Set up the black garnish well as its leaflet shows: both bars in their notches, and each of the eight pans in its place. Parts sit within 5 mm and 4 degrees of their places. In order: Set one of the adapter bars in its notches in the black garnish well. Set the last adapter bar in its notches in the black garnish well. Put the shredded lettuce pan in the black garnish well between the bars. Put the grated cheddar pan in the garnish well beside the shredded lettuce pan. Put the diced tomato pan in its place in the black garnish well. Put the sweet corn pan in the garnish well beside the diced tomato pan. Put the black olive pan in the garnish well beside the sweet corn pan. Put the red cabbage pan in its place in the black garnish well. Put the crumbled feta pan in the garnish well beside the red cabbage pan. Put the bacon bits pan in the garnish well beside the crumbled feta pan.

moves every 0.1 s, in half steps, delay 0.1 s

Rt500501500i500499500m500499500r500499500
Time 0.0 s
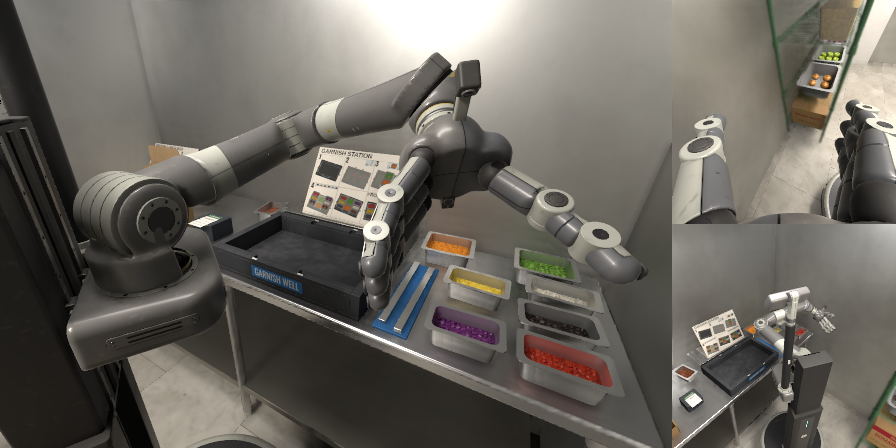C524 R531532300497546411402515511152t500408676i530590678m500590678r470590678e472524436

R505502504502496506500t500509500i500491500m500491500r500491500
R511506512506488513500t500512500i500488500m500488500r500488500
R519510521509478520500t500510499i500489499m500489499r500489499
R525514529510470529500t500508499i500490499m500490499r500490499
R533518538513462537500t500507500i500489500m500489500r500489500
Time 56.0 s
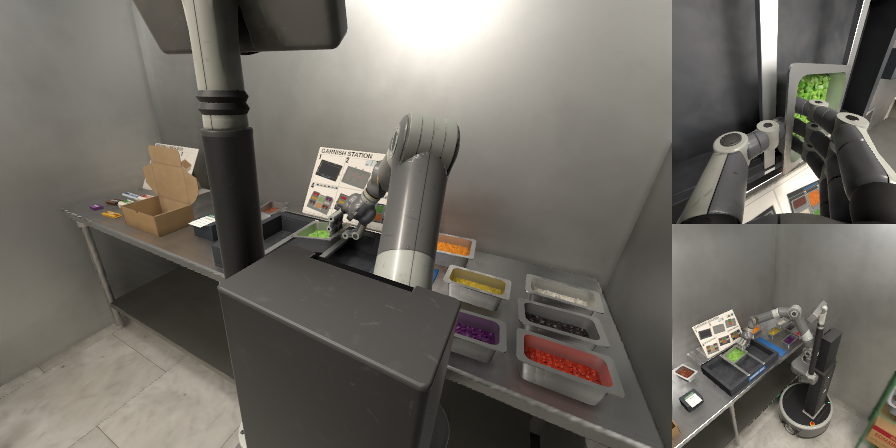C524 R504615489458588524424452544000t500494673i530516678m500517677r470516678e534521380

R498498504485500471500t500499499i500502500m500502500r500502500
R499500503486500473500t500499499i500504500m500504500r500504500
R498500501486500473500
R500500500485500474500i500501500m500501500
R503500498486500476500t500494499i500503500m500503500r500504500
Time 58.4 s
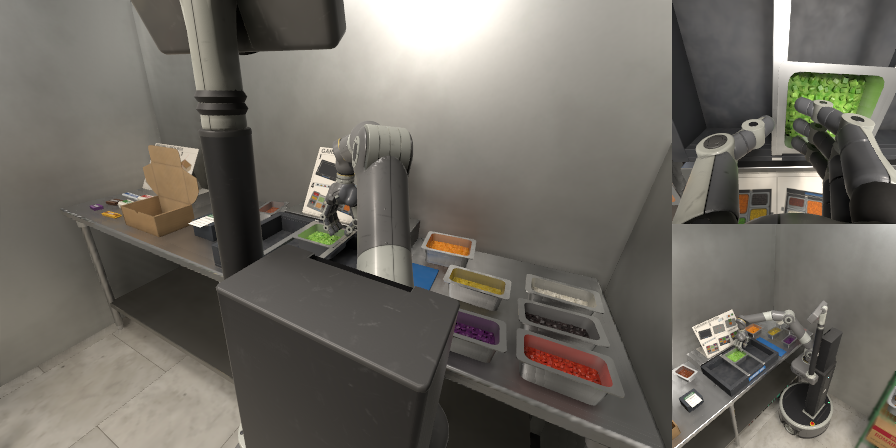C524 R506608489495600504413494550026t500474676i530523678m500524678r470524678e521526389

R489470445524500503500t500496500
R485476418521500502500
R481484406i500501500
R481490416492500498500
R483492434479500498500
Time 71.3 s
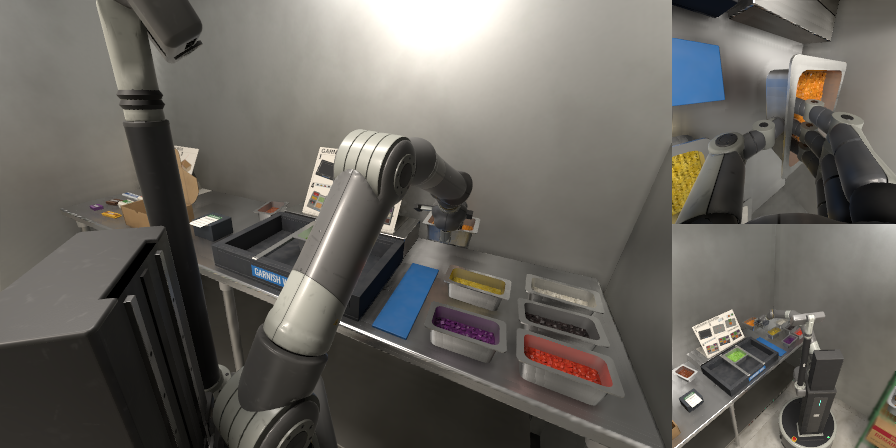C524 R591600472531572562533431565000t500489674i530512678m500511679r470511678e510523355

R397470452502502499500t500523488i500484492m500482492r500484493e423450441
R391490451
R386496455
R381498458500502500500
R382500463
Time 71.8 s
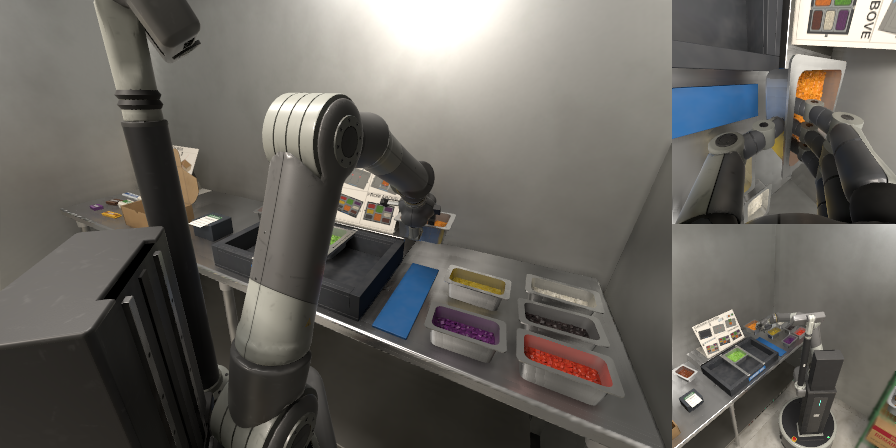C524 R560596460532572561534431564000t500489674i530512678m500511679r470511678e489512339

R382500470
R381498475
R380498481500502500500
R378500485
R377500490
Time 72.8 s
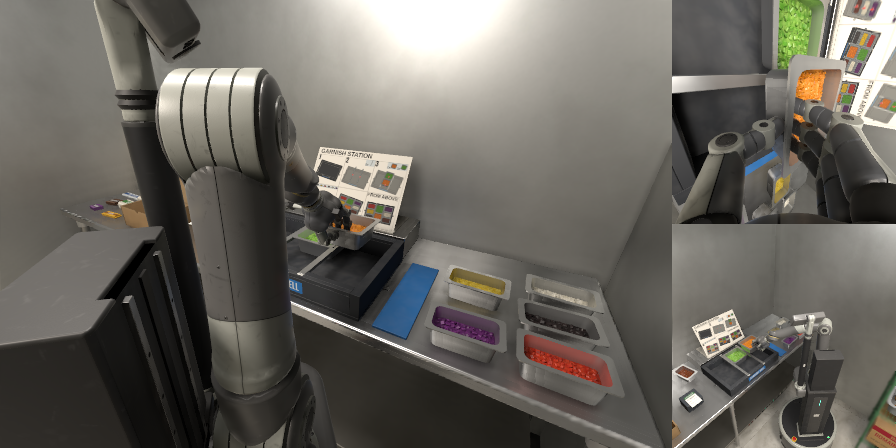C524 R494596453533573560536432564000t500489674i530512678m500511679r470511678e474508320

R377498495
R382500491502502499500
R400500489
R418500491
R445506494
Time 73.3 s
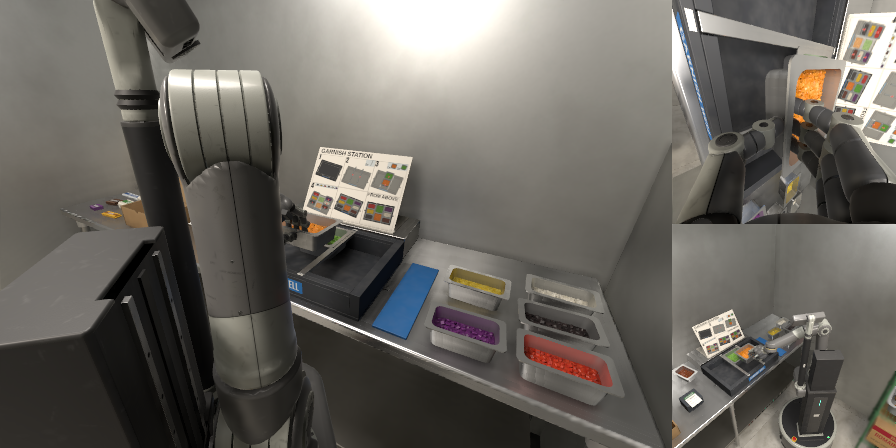C524 R463597451534573559536432563000t500489674i530512678m500511679r470511678e472508325

R469512494
R488510496
hold
hold
hold
hold
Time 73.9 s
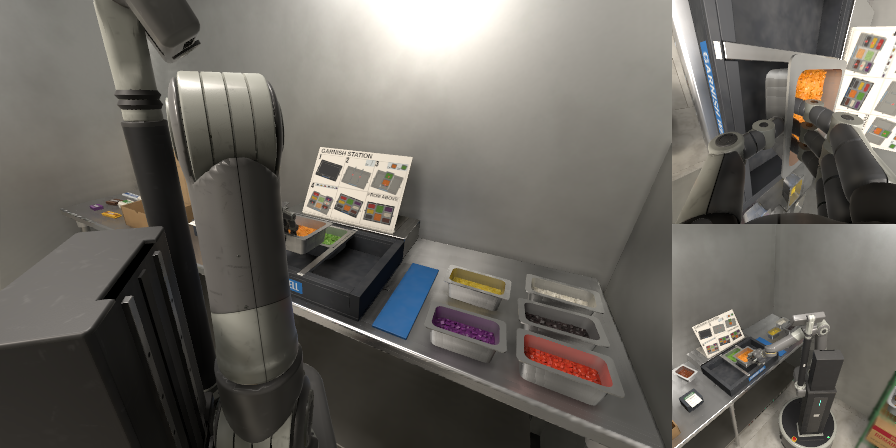C524 R460599451534573559536432564000t500489674i530512678m500511679r470511678e472509327

hold
hold
R493518490
R490542482
R491550484500500500500
R496548491498500501500
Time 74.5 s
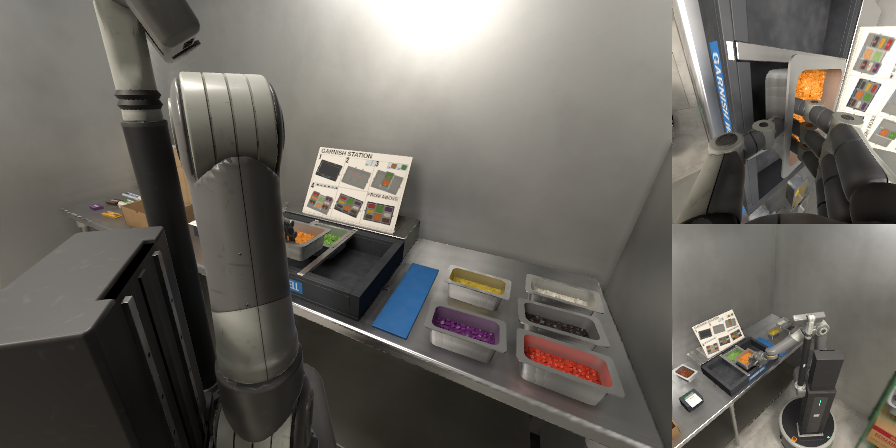C524 R458607448534574559537432564000t500489674i530512678m500511679r470511678e472509329

R498540497495500503500
R499532498492500506500
R502520499492500506500
R502510499491500504500t500521489i500484492
R503496501482500510500
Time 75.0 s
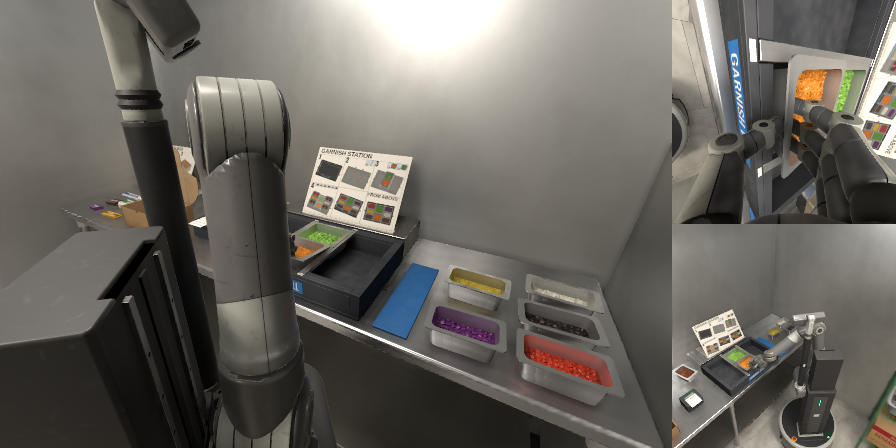C524 R458615448529581550540442571000t500489674i530512678m500511679r470511678e473510335

R505490504470500516500t500517492i500487494m500485493r500486493
R505490504469500519500t500507498i500495498m500494498r500495498
R501494504474500515500t500499500i500501500m500501500r500501500e504506527
R501498502476500514500t500498499i500503500m500503500r500503500
R498500501474500515500t500497499i500504500m500504500r500504500
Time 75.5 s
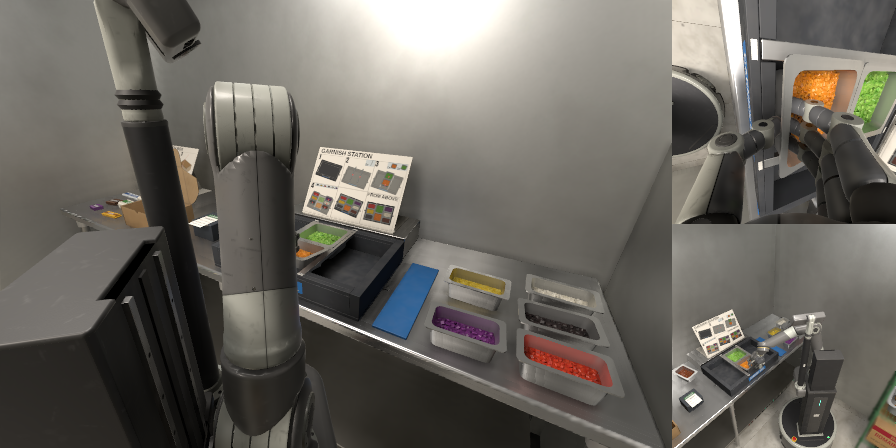C524 R458615448516595528547467582003t500486675i530513678m500512679r470513678e475511342

R502500499474500515500i500503500m500503500
R498500497476500514500t500499499i500503500m500503500r500503500
R497500495479500512500t500494500i500505500m500507499r500506500
R499500496482500510500r500504500
R501502497487500506500t500493501i500505500m500506499r500506500
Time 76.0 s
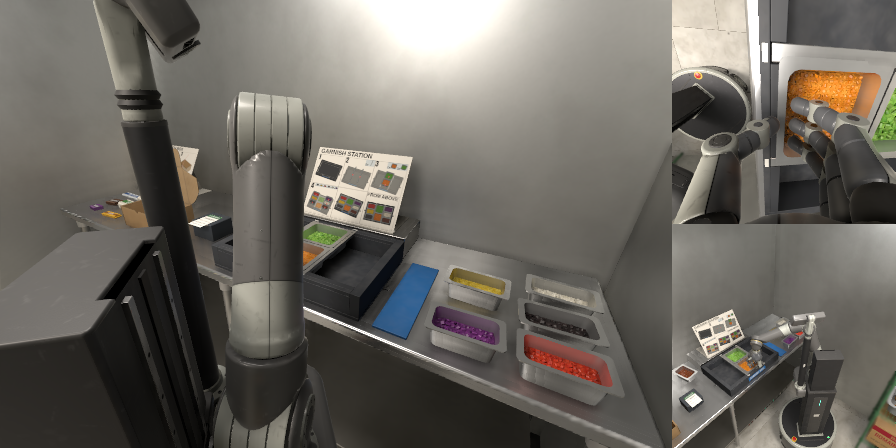C524 R458615447504600508550491586017t500480675i530519678m500520678r470519678e478514351

Rt500496501m500503500
R500500500498500501500r500502500
hold
hold
hold
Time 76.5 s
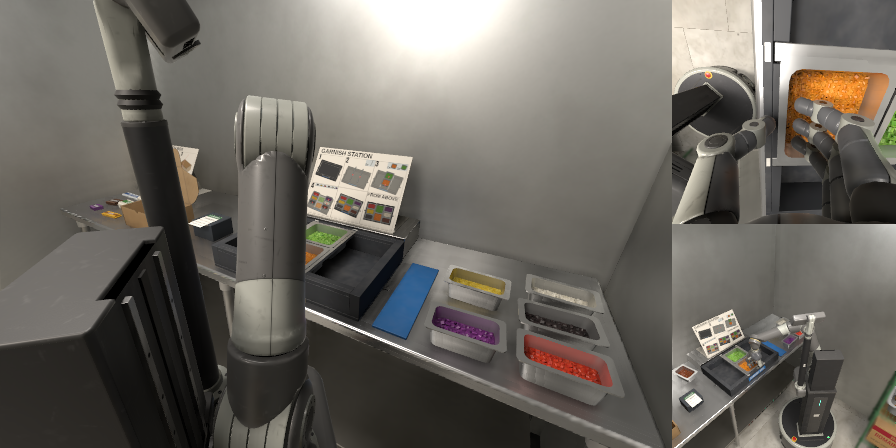C524 R458615447503600505550494587023t500476676i530522678m500522678r470522678e479515353

hold
R500500500
hold
R500502500
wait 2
R500490500t500499500
R500480500
R500466500
R505456497t500497500i500503500m500503500r500503500
R531462481502500499500
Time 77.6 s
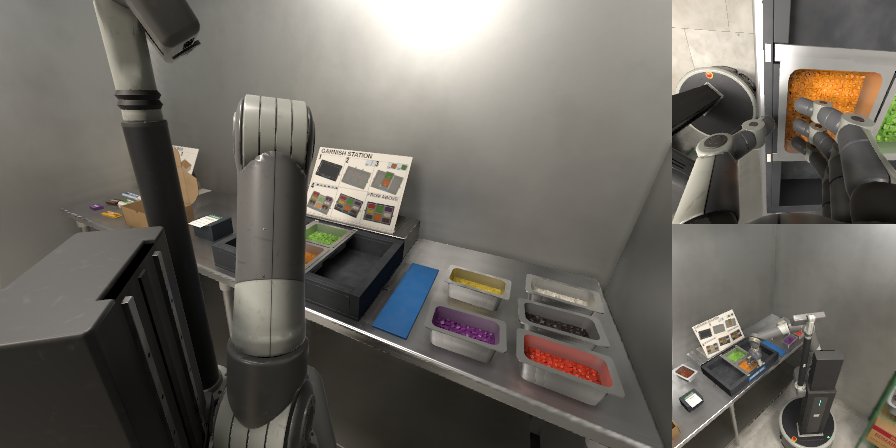C524 R458610447503600506550494587024t500475676i530522678m500522678r470523678e479514350

R560476463503500498500i500503500
R585488446505500497500
R600496438505500497500
R607498433507500495500
R609498432507500495500
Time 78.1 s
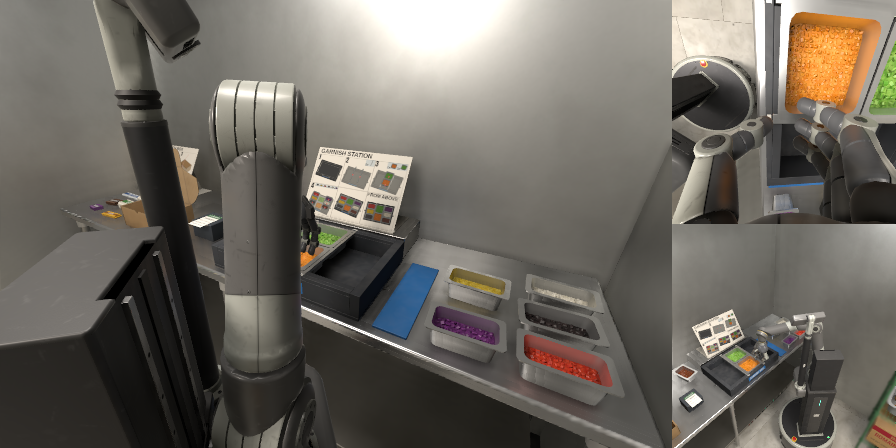C524 R479605435505599510549489586029t500473676i530525678m500525678r470525678e477509330

R606500432508500494500
R607500433508500494500
R607500433507502493500
R607500433507502493500
R607500433508500494500
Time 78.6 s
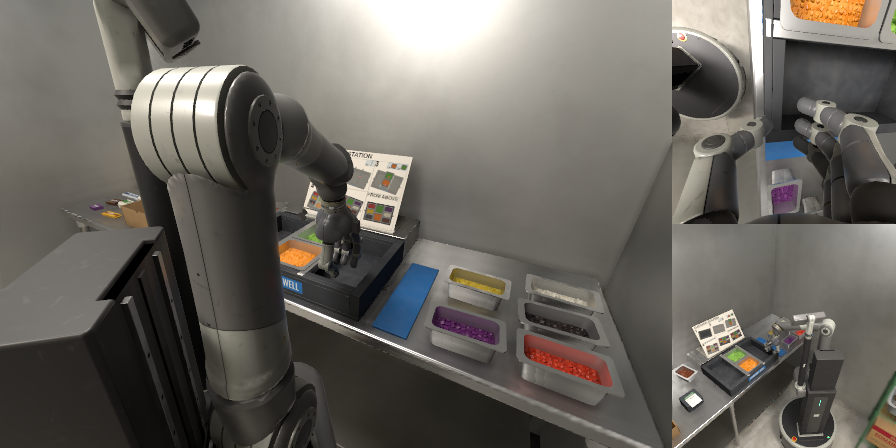C524 R508605416510598519549479585029t500473676i530526678m500525678r470525678e471508312

R607500433510500493500
R608500435510500493500
R605500434509500492500
R607500433509502492500
R607500433510502493500
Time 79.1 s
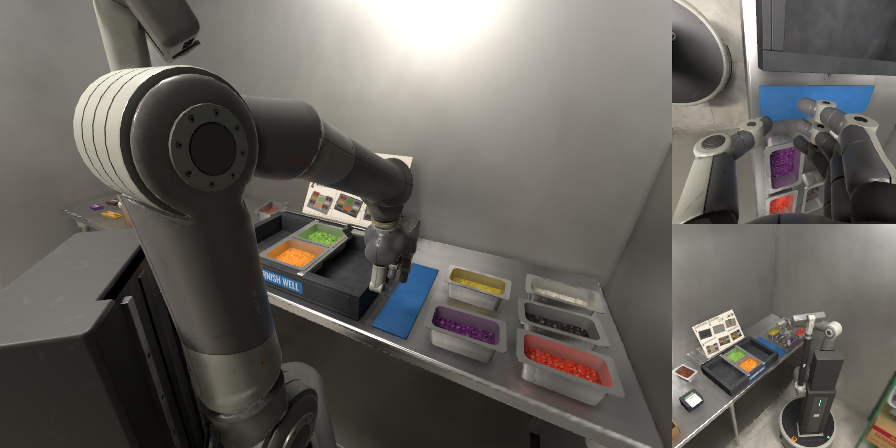C524 R538605397515595528547468582029t500473676i530526678m500525678r470525678e468509305

R607500433510500493500
R607500433510500493500
R607500433510502493500
R610500434510502493500
R609502432509500492500
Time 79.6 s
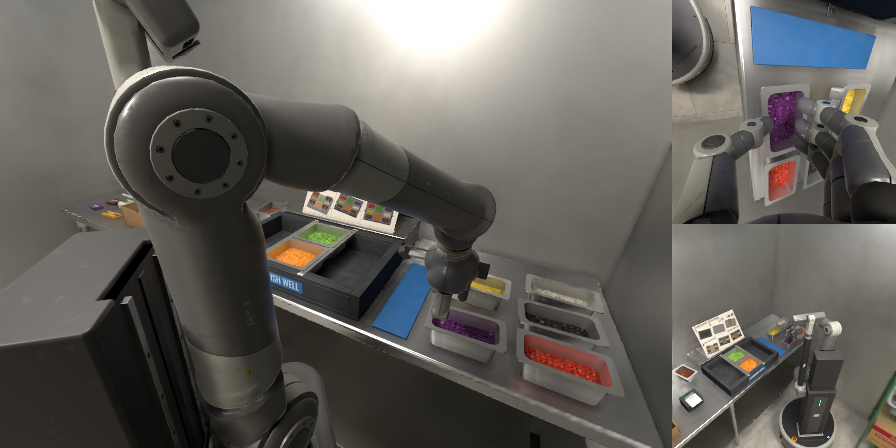C524 R568605379520590538545457578029t500473676i530526678m500525678r470525678e474508309

R607502433509500492500
R607500433508500494500
R608502435508500494500
R607510436508502494500
R602520437508502494500
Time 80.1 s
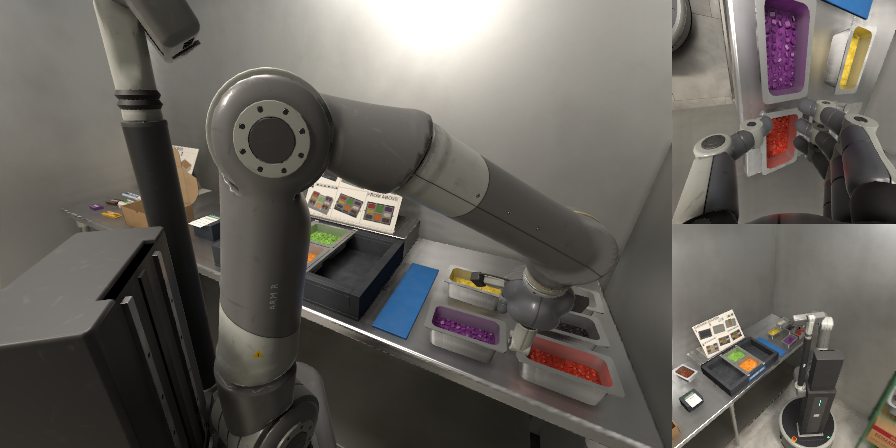C524 R598606360525586545543449575029t500473676i530526678m500525678r470525678e492510324

R580532450507500493500e579524547
R554542465505500494500
R526542485
R507536495502502496500
R498522501
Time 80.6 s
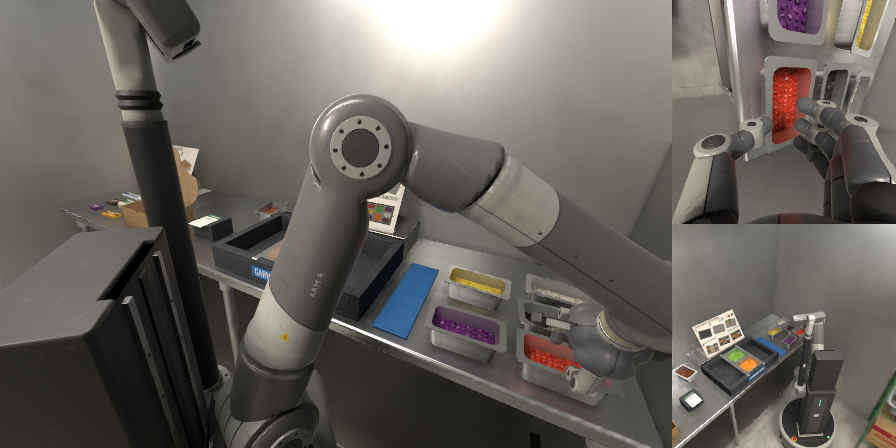C524 R614615350527583549541444572029t500473676i530526678m500525678r470525678e508515332

hold
R498500501500500500500
hold
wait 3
R500518500
R500536500
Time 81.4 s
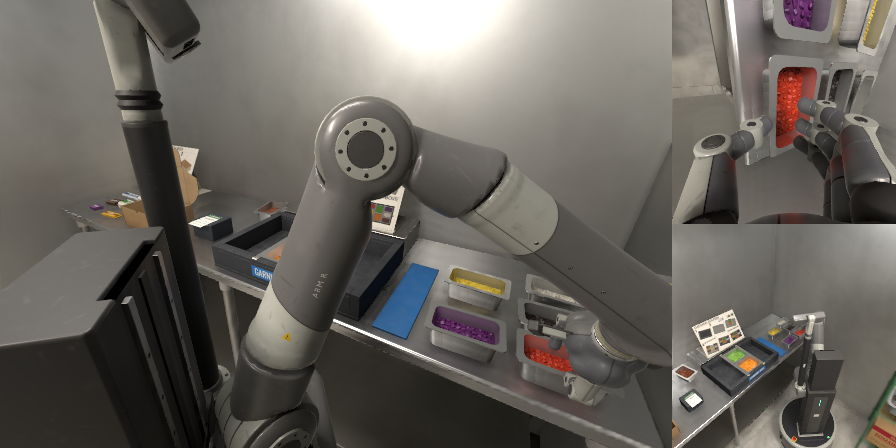C524 R614618350529582549541443571029t500473676i530526678m500525678r470525678e508515332

R503542501498500501500
R500536500
R499528503
R503522505t500503500i500496500m500497500r500497500
R505512507t500506498i500497499m500497499r500496499
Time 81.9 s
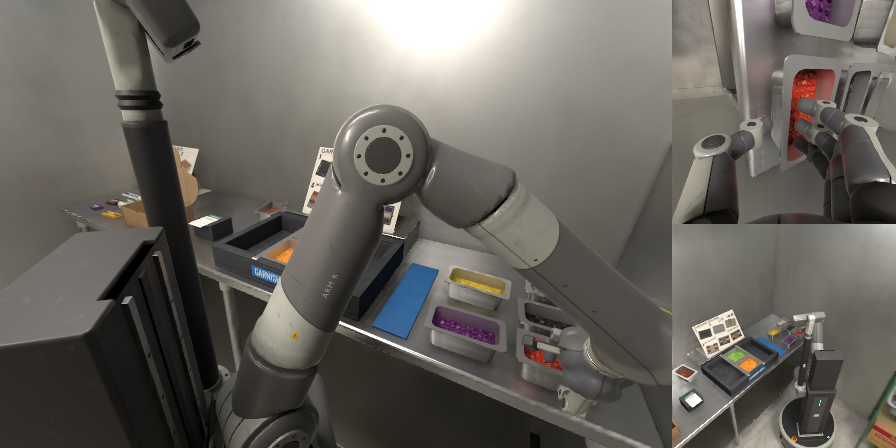C524 R614627351528583549541444572029t500473676i530526678m500525678r470525678e513517334

Rt500503500i500498500m500497500r500497500
R501498502t500507498i500497499m500496499r500496499
Rt500514495i500493498m500492498r500492498
Rt500503501i500497500m500496500r500496500
Rt500500502i500498501m500498501r500497501
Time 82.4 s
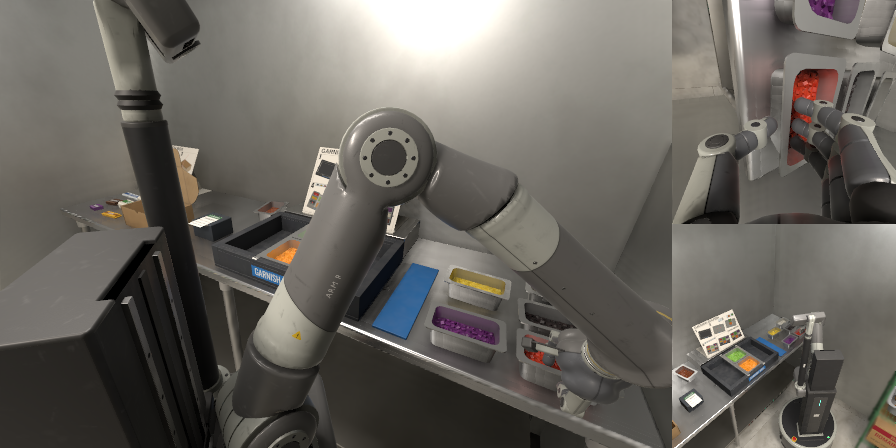C524 R615628352528583549541444572010t500484673i530518676m500517677r470517677e514518335

Rt500498503i500499501m500498501r500498501
Rt500502502i500497501m500497501r500496501
Ri500497500m500496500r500495500
Rt500504500i500496500m500495500r500495500
Rt500506500i500496500m500495500r500494500
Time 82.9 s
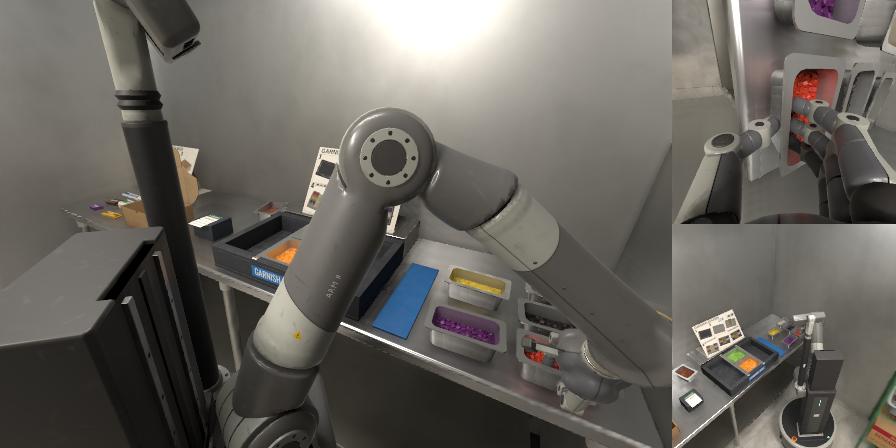C524 R615628352528583549541444572008t500484676i530516678m500514678r470513678e514518335

Ri500496501m500495501r500499500
Rt500501500i500496500m500500499
Ri500495500m500501499
Rt500504498i500498499m500496498r500496498
Rt500515493i500494497m500490497r500491496
Rt500525487i500488494m500484494r500486494
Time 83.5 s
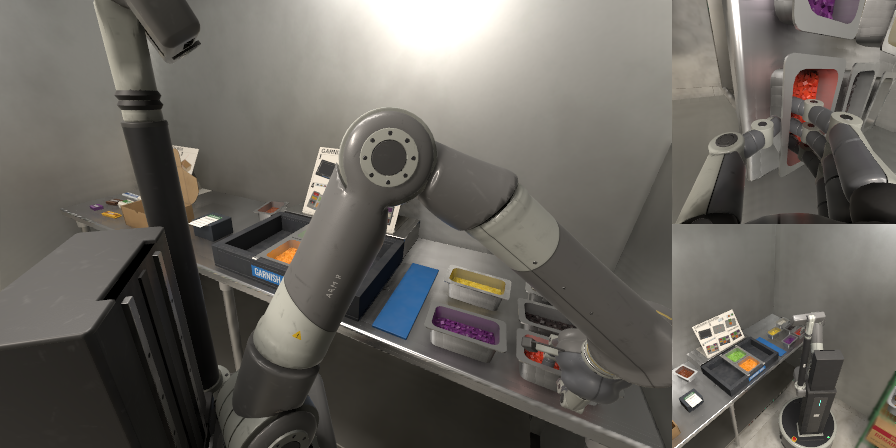C524 R615628352528583549541444572002t500487676i530512678m500512678r470512678e514518335

Rt500529484i500485493m500483493r500484493
hold
hold
hold
hold
R500496500
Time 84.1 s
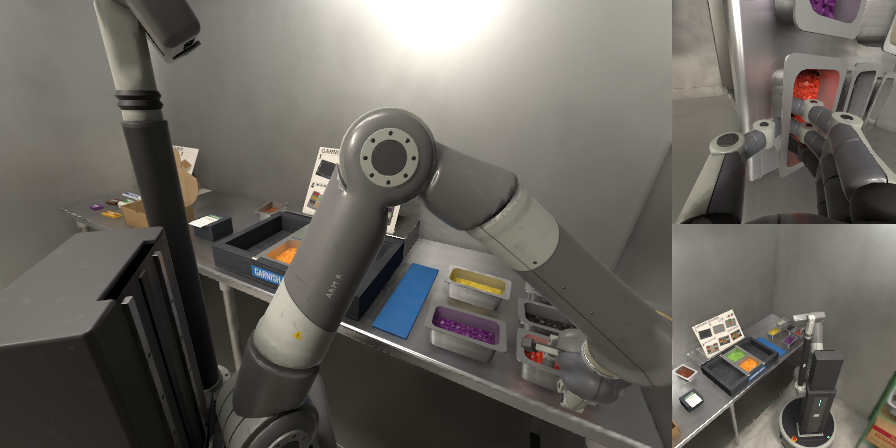C524 R615628352528583548541444572000t500489675i530511678m500510678r470510678e514518335

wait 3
R498492501
R499486503
R502476503502500499500
R502466503
R501452502504500499500
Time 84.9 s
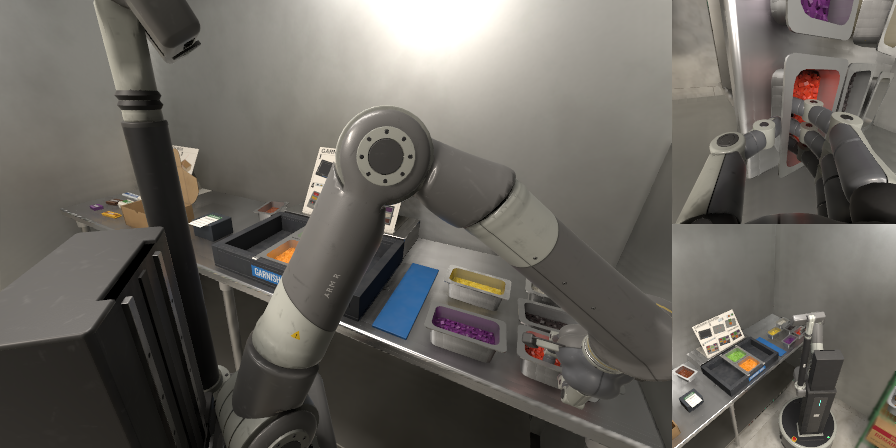C524 R615624352528583549541444572000t500489675i530511678m500510678r470510678e512517334

R500440500
R498426501
R491418508
R466418531
R438430558
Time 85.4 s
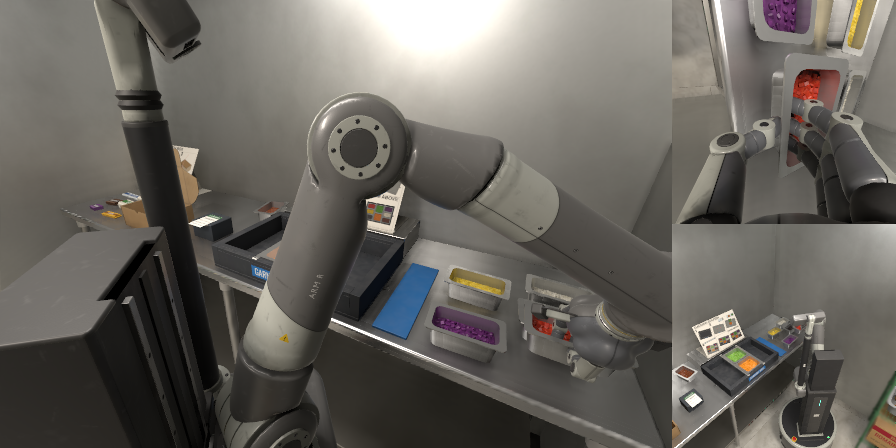C524 R612604356528582550541443571000t500489675i530511678m500510678r470510678e500512328

R418456579
R411480586500498500500
R409494587
R407496586
R407498586
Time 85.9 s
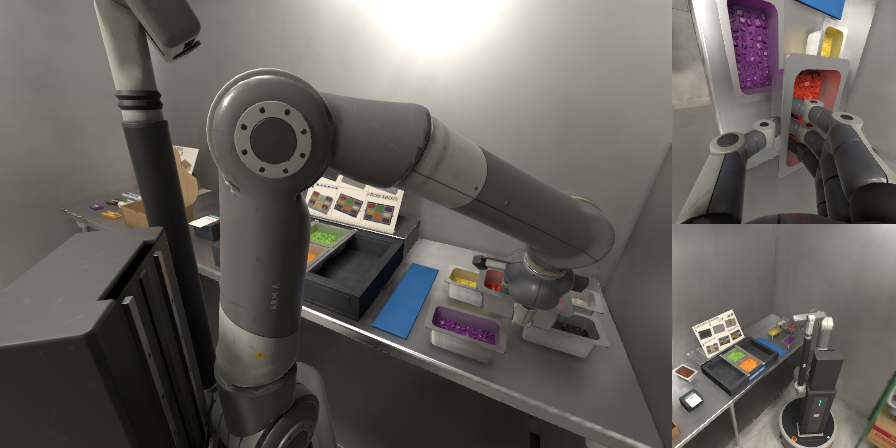C524 R591598376528582549541443571000t500489675i530511678m500510678r470510678e480508315

R408496588
R409496587e475500471
R408498585501500502500e482500478
R407498586e485502489
R407498586500500500500
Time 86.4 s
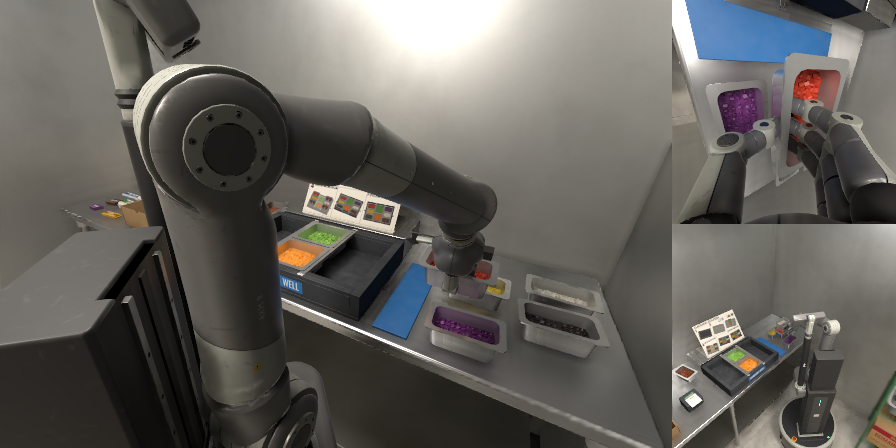C524 R566598401528583549541444572000t500489675i530511678m500510678r470510678e473508308

R407496586
R409496587
R409498587
R409498587
R407498586
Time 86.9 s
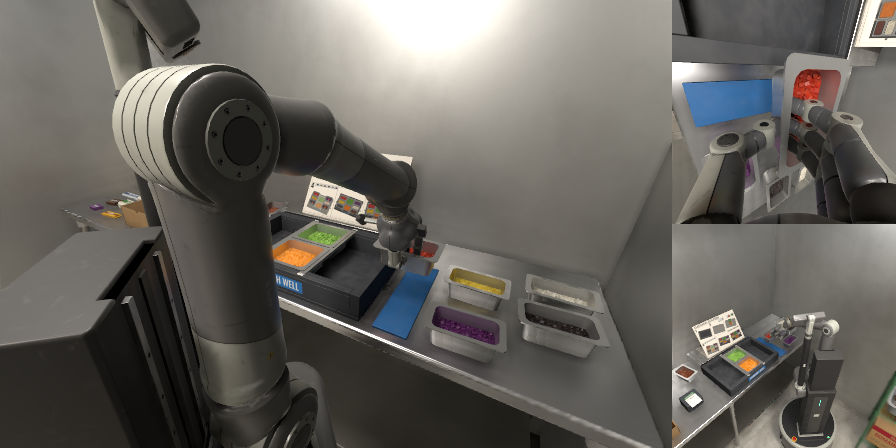C524 R541598426528583548541444572000t500489675i530511678m500510678r470510678e472508313

R407496586
R408498585
R408498585
R407498586501498502500
R408496588
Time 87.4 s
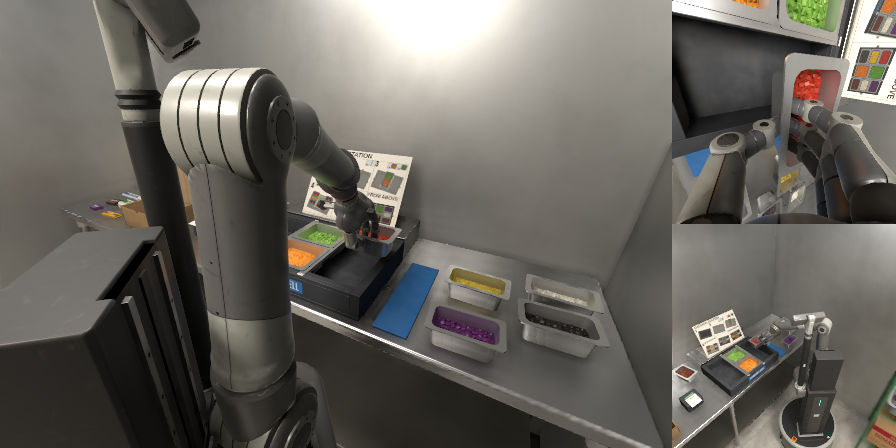C524 R515598450528583548541444572000t500489675i530511678m500510678r470510678e477509327

R409498587
R408498585
R408498585e505520581
R408496585e497526587
R407498586e491532589
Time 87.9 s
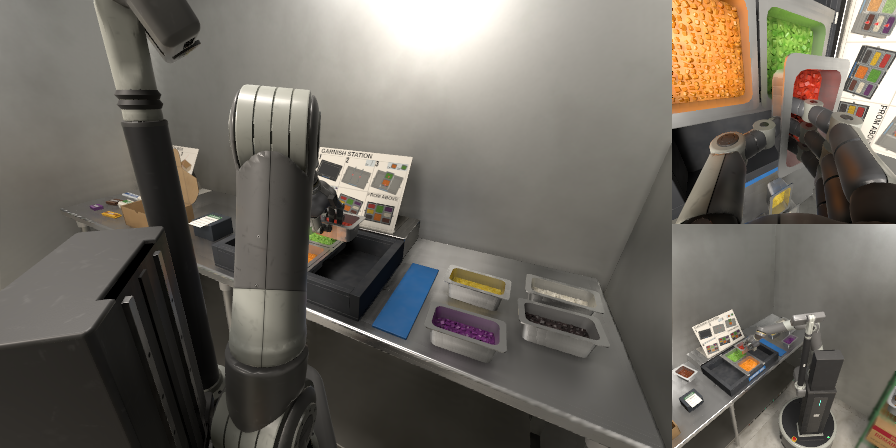C524 R490598475527584548541445573000t500489675i530511678m500510678r470510678e481514350

R409498587e483538592
R408498585
R408496585503500501500
R408496585
R411498586i500485493
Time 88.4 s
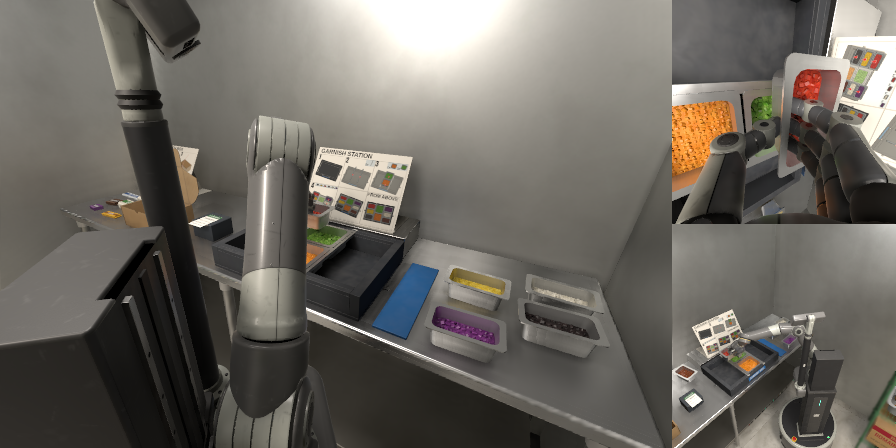C524 R464598499527584547542446573000t500489675i530511678m500510678r470510678e474528376

R422500573
R439498559
R460502540
R474510525
R486506512
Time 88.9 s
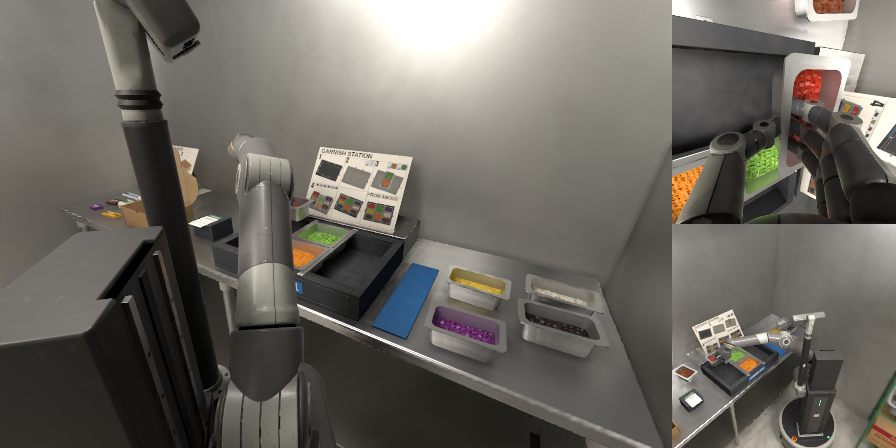C524 R447600516527584547542446573000t500489675i530511677m500510678r470510678e463543391

R498498504
R502494499
hold
hold
hold
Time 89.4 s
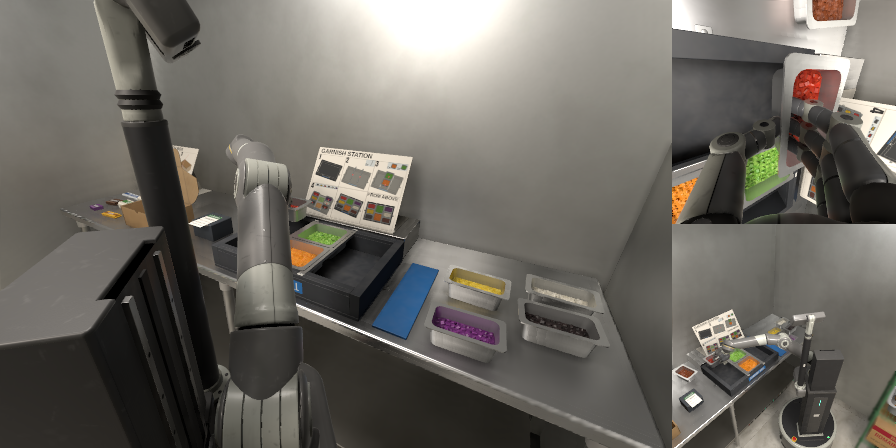C524 R446601517527583548542445572000t500489675i530511677m500510678r470510678e463544391

hold
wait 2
R499520498496500501500
R498544497490500502500
R499560498
R499562498
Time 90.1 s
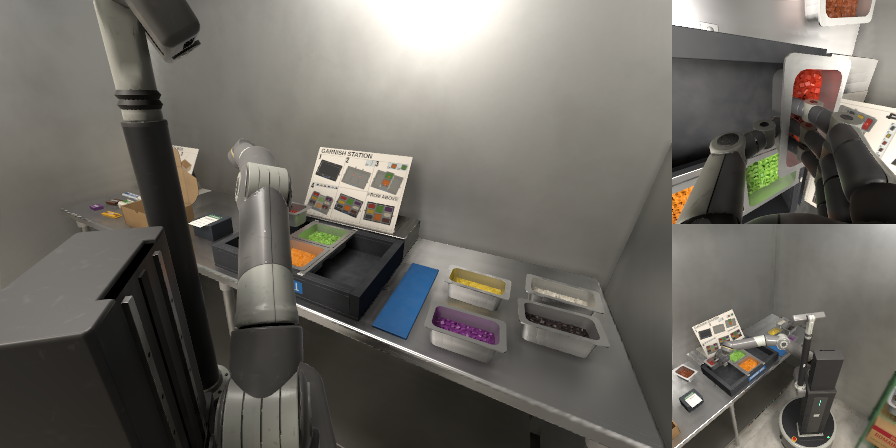C524 R446609517526586544542449575000t500489675i530511677m500510678r470510678e463547394

R499552498
R501542502
R504532502
R504520502
R501510502
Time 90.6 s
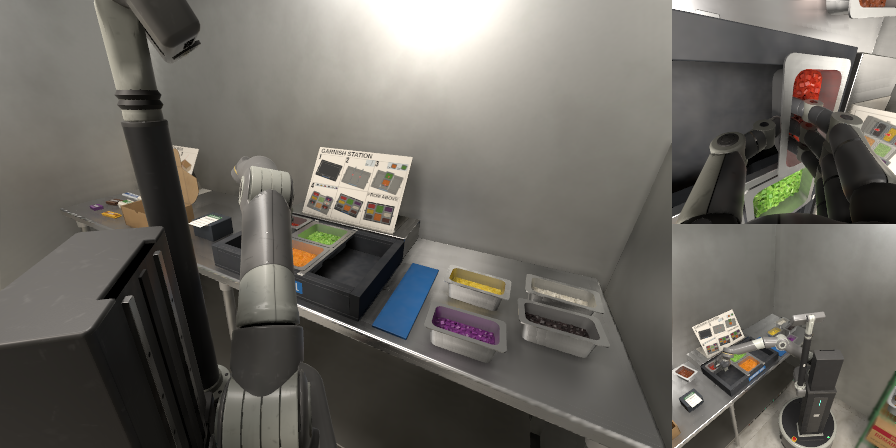C524 R446621517526586544542449575000t500489675i530511677m500510678r470510678e464549395

R501508502499500498500t500520490i500488495m500488496r500489496
Rt500507497i500496499m500496499r500496499
R501500502500500500500t500499500i500501500m500501500r500501500
Rt500498500i500502500m500502500r500502500
Rt500497499i500503499m500503499r500503499
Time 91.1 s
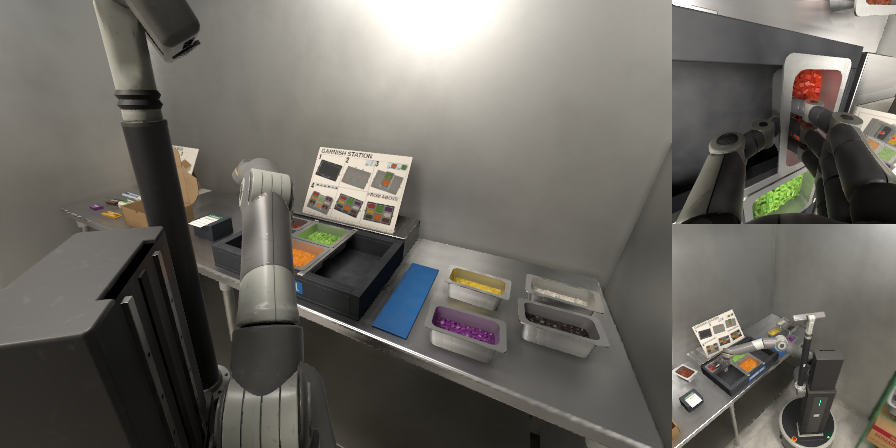C524 R447622518526586543542450575002t500487676i530512678m500512679r470512678e464550396

Rt500496499i500504499m500504499r500504499
Rt500489500i500510500m500509500r500509500
Ri500508501
Rt500493501m500506500
Rr500503500
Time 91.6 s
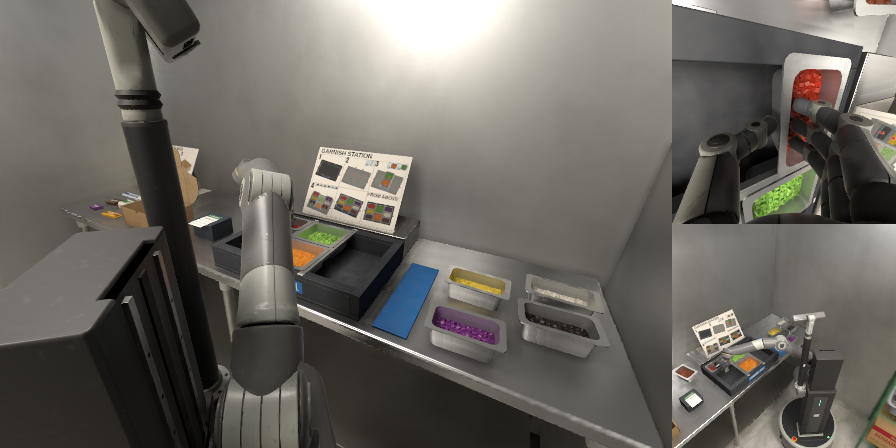C524 R447622518526586543542449575022t500476676i530521678m500522678r470522678e464550396

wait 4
R501500497
hold
hold
R500500500
hold
Rt500496500i500504500m500504500r500503500
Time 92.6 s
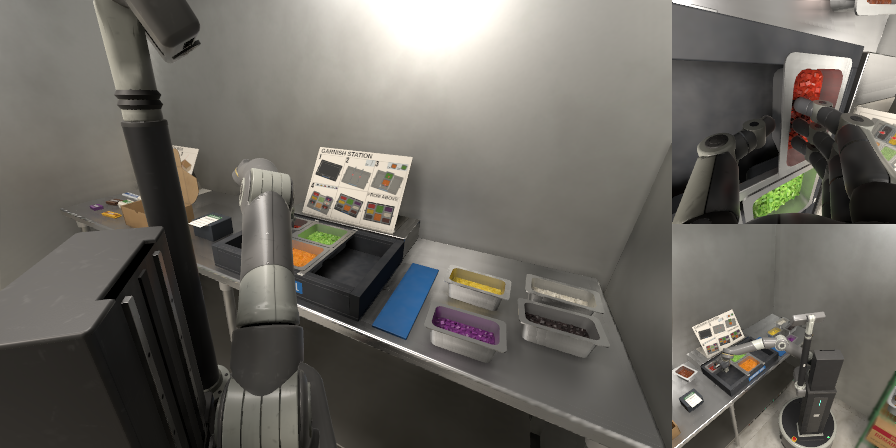C524 R447622518526586543542450575023t500476676i530522678m500522678r470522678e464550396

R497498495
R496494491r500503500
R496482491
R497470495
R498456497
R502446496i500501500
